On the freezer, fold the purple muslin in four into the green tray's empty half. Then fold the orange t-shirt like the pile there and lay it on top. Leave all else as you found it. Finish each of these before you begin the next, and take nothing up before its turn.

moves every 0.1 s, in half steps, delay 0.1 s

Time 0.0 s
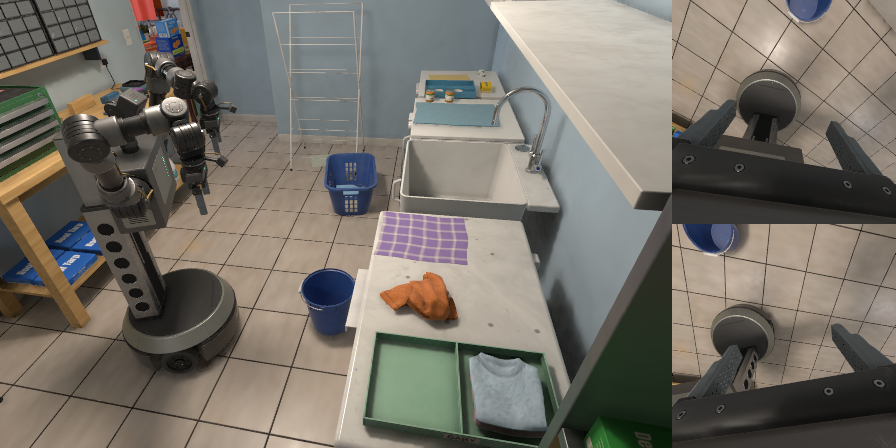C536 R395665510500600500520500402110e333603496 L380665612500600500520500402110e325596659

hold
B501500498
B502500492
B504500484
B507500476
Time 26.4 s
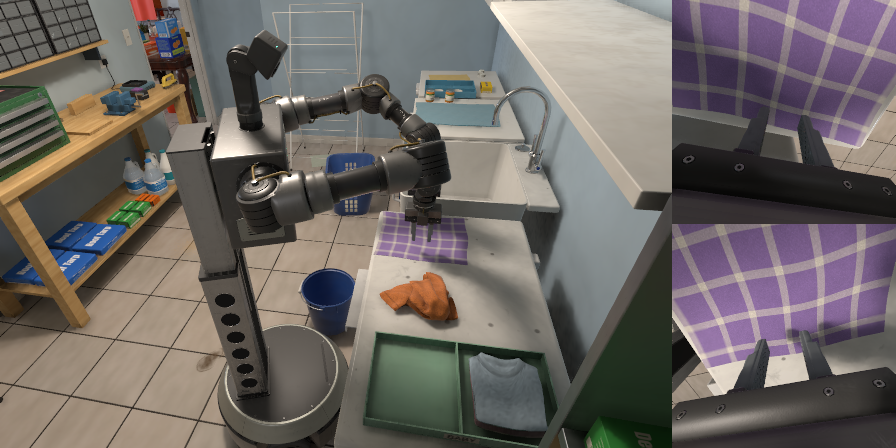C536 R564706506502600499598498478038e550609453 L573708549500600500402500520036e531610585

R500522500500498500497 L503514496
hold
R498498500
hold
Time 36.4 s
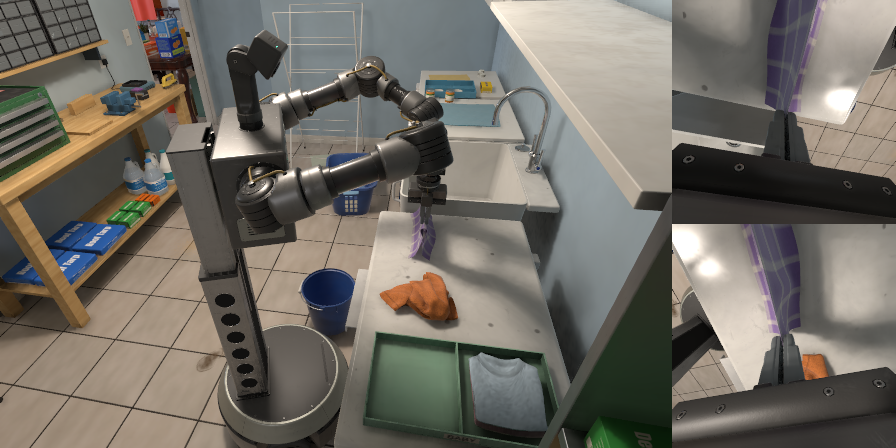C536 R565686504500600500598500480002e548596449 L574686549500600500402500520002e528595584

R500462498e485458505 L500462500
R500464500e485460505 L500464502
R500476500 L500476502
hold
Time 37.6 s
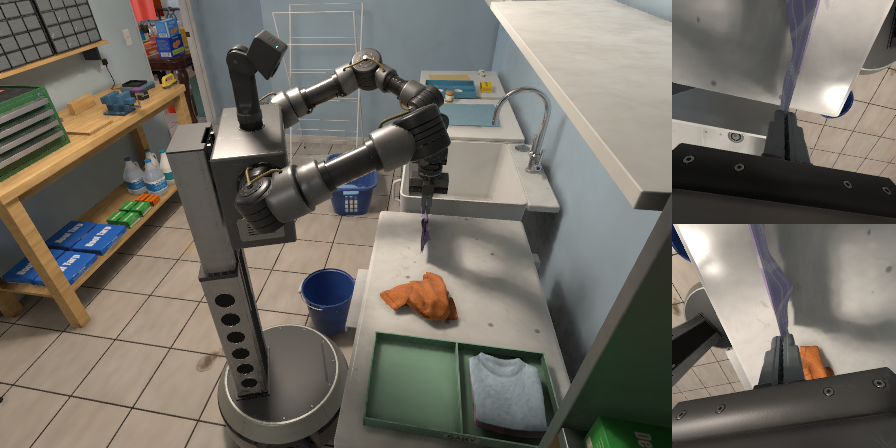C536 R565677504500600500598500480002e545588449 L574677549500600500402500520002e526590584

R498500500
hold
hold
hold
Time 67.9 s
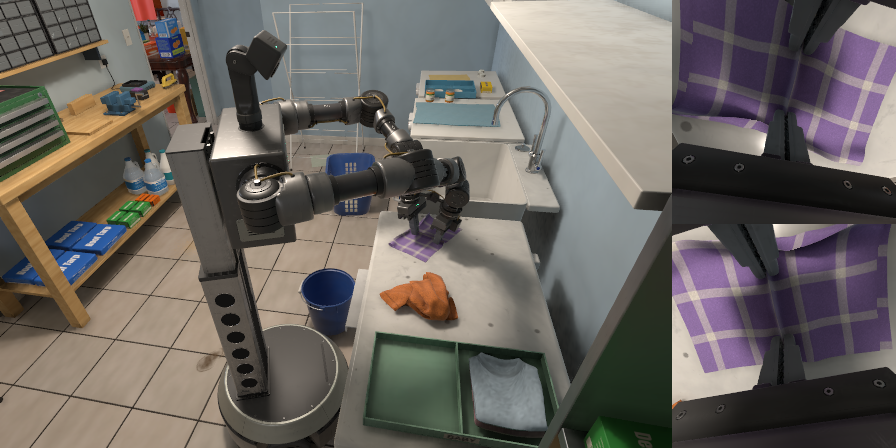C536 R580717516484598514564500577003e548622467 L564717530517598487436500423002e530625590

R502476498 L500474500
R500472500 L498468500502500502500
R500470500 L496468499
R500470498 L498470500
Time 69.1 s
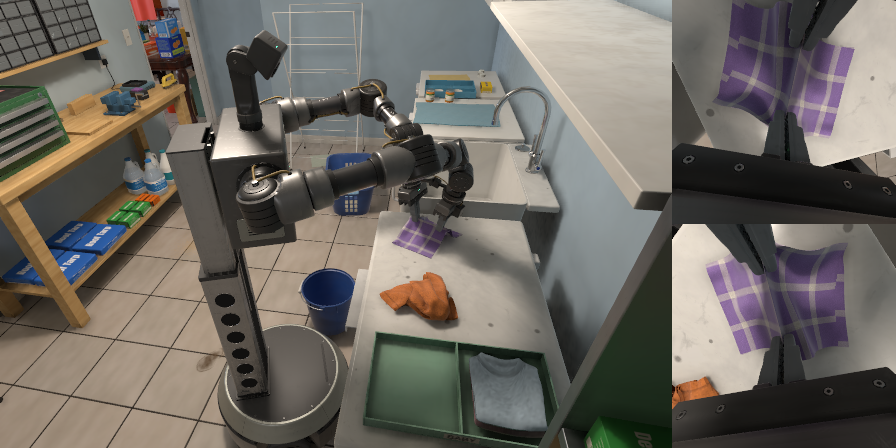C536 R581703516484598513564501577003e547612466 L564703530516598487436500423002e530615591

hold
hold
hold
R500488498 L500490502
R500476500 L500478502500498500500
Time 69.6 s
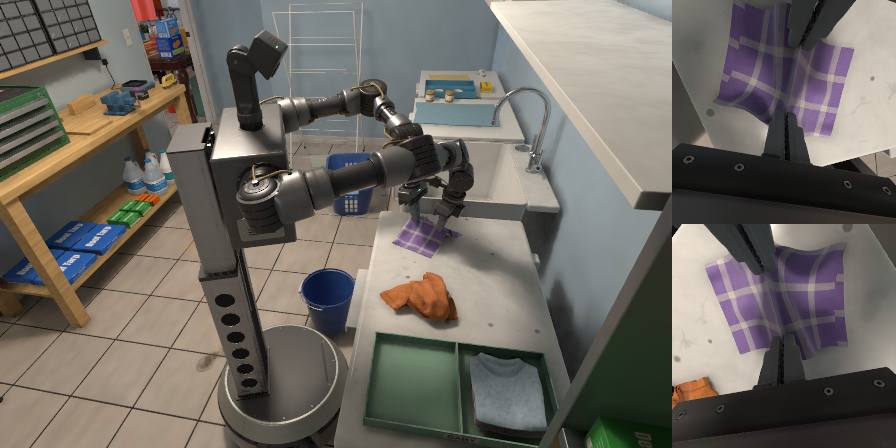C536 R581703516484598513564501577003e547612466 L564703530516598487436500423002e530615591

R500466500 L498468500
R500464500 L498464500e495468503
R500462498 L498462500
R500462498 L500464500
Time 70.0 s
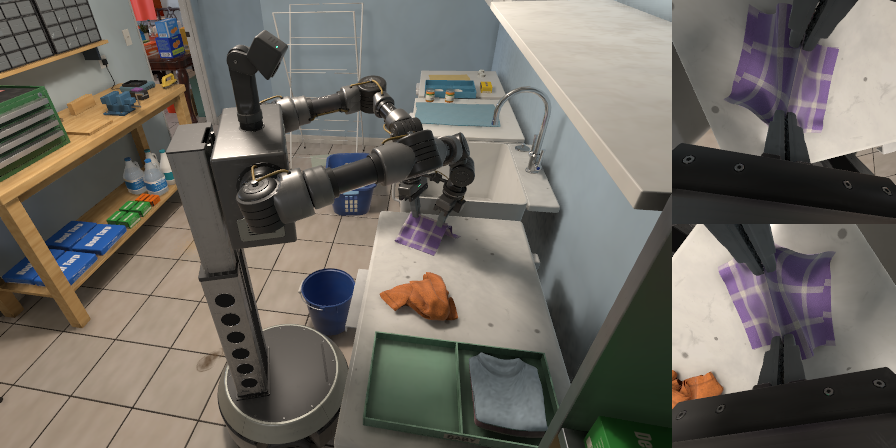C536 R581698516484598513564501577003e547608466 L564697530516598487437500423002e529611592

R500460500 L500462500
R500460500 L500462502
R500458500 L498458502
R498458500 L498458500
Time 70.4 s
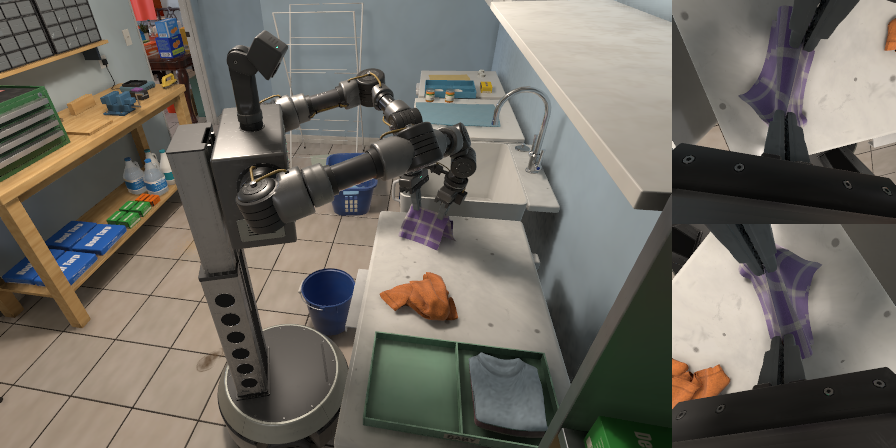C536 R581691516484598513564501577003e546603465 L564691530516598487437500423002e528606592

R496456497500504500500 L498456500500504500500
R492456497502506500500 L494456499500506500500
R489452496500508500500 L492454499500508500500
R485450495500508500500 L488450498500510500500e489464504
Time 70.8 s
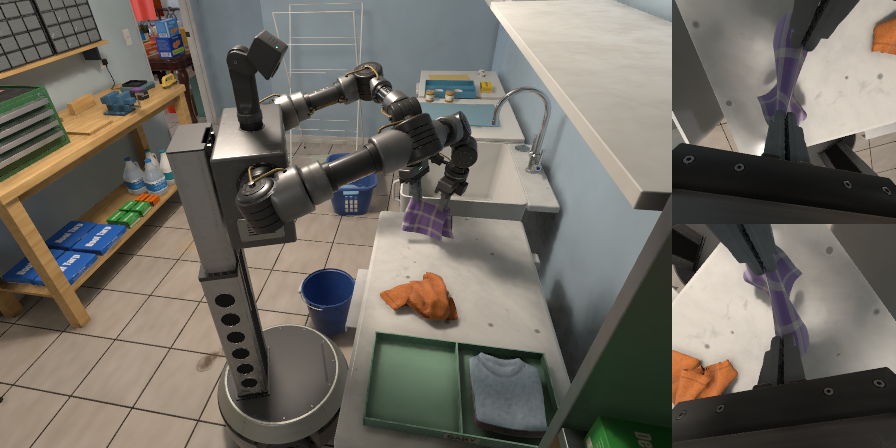C536 R580682516484598514566500575003e545598463 L564682530516598487435500424002e527601593

R481448493500510500500 L484450497500510500500e483448503
R477448490500510500500 L482448497500510500500e480440500
R475446490500508500500 L480446497500508502500e480446500
R475448492500508500500 L480448497500508502500
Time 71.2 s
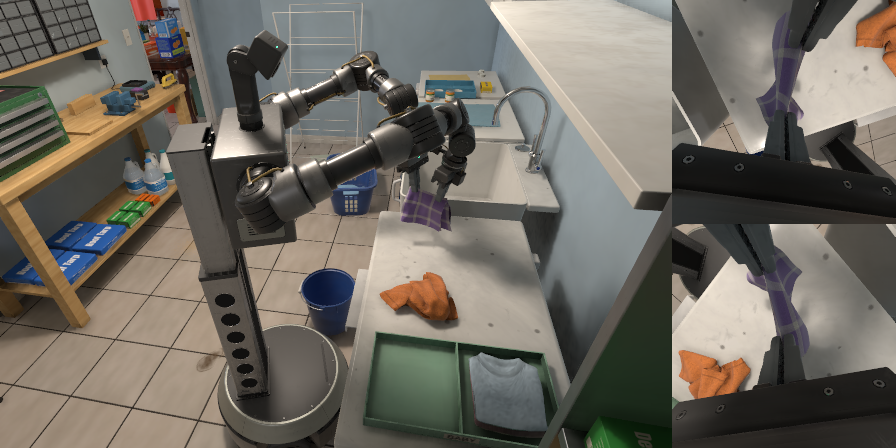C536 R577673515485598514570500572003e544591458 L562673530515598486431500428002e524591593

R483466495 L486466500
L494486501
R500498500
hold
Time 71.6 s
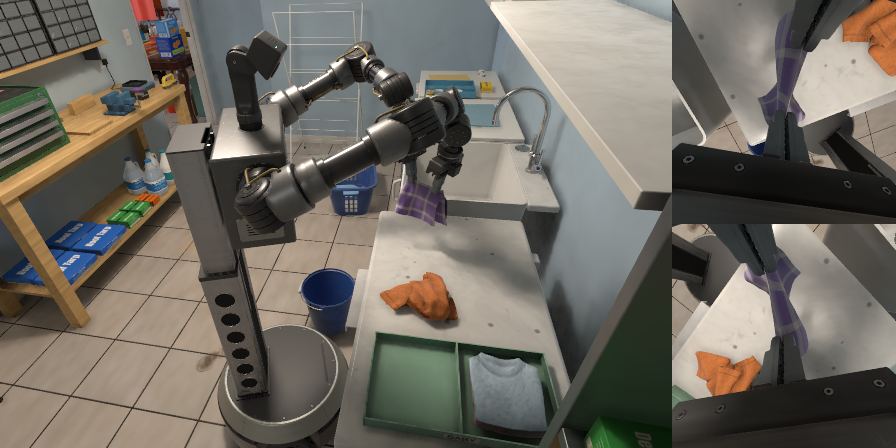C536 R573664514486598515573500569003e543586454 L558665529514598485428500431002e522586594

hold
hold
hold
B500500498
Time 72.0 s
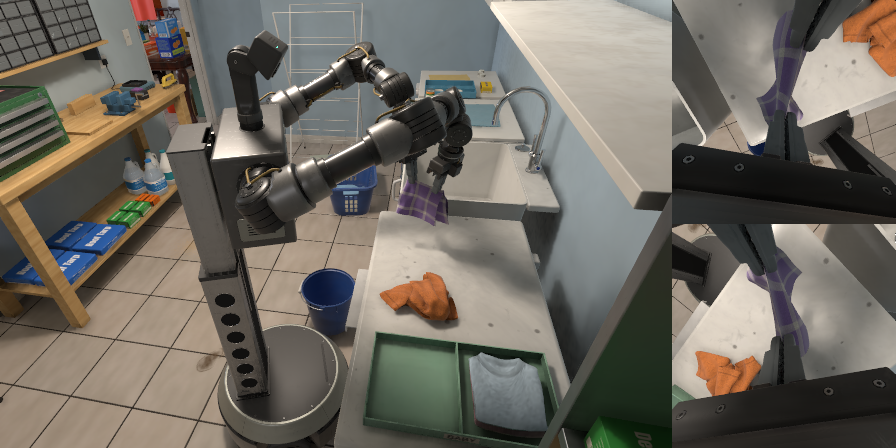C536 R573664514485598515573500569003e543586454 L559665529514598485428500431002e522586594

B500500492
B500500482
B500500472
R499500494 B500500462
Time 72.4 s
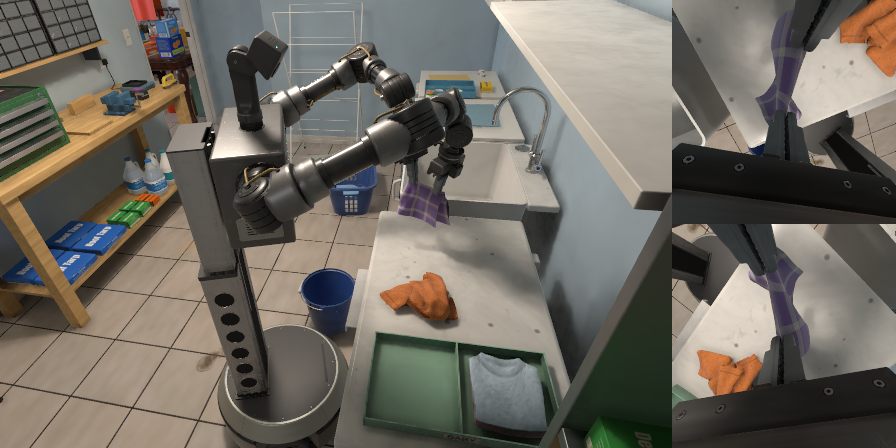C536 R574665511486598515574500567003e542586452 L559665527514598484426499432002e524586592

L501498496 B500500452
R501500496 L501500496 B500500443
R501500496 L499500496502502500500 B500500437
B500500432
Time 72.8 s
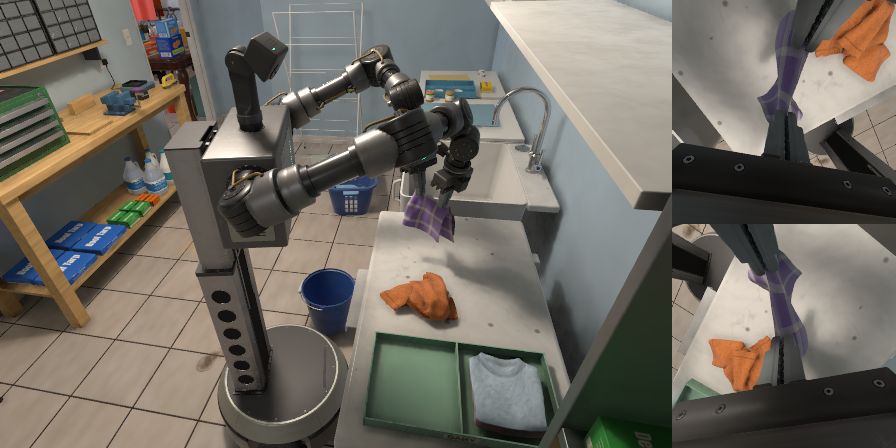C536 R574665490488598517583500556003e534586436 L562665508511598483418499443002e536586578

B500500427
B500500423
B500500420
R498498498 B500500421
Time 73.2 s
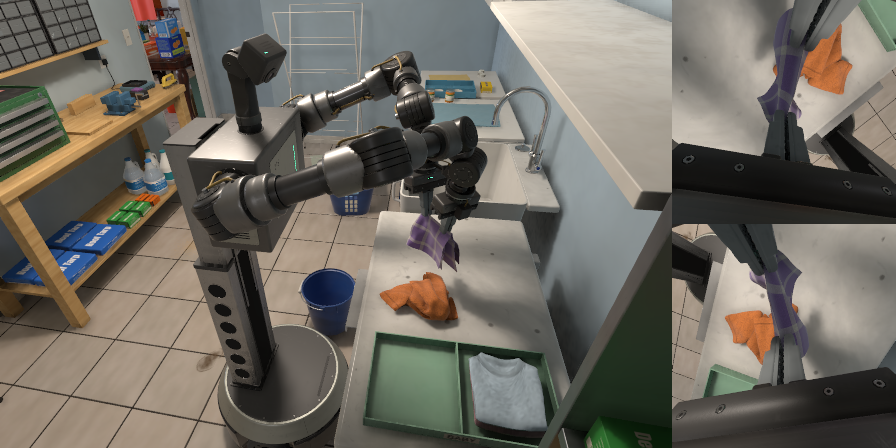C536 R568665459492598519593500536003e518586415 L560665479507598481407500463002e550586552

B500500421
L500498502498500500500 B500500422
B500500426
B500500432
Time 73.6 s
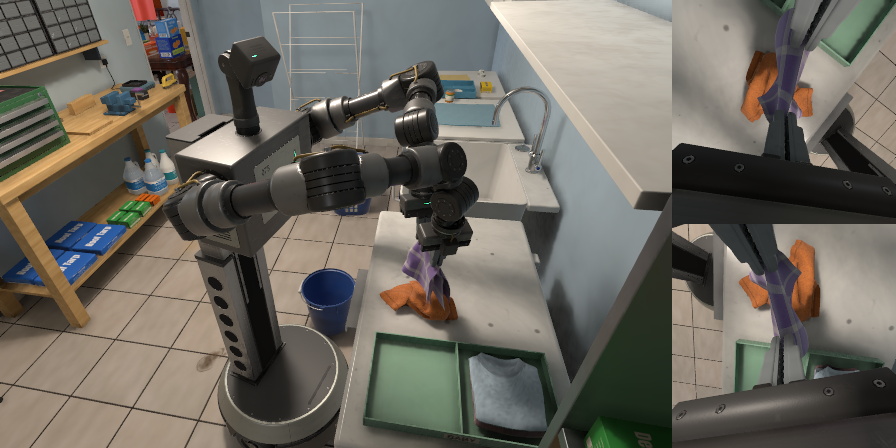C536 R554665427497598521599500513003e495586396 L552665449503598480401500487002e559586522

B500500437
B500500444
R502500502 B500500452
B500500462
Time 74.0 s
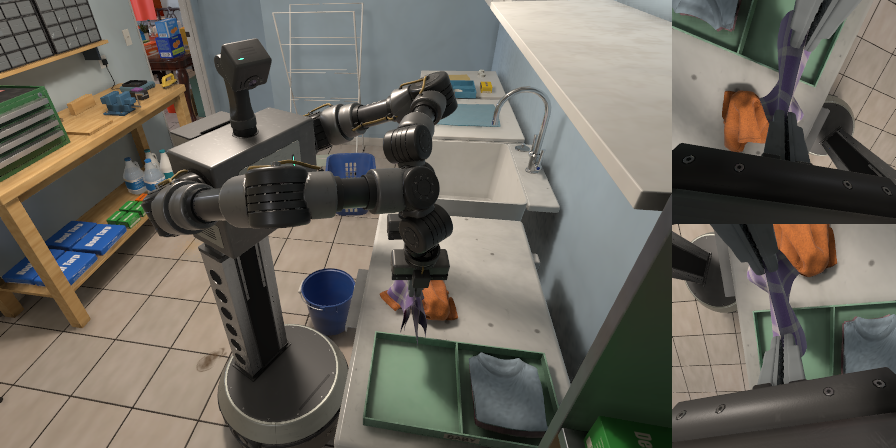C536 R540665407501598521600500496003e474586386 L541665429499598479400500504002e561586498

B500500472
L501500504 B500500482
B500500492
R503498505 L503500505
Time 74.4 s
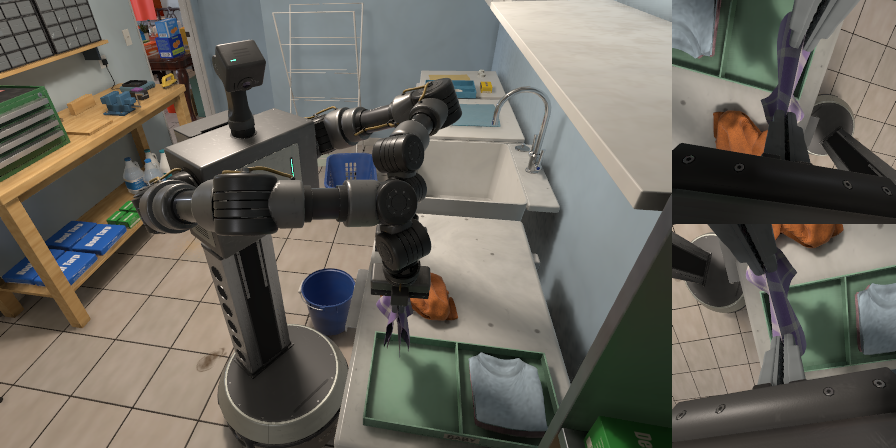C536 R529665395503598521599500485003e464586383 L532665417497598480401500515002e561586486

hold
hold
R498500500
hold
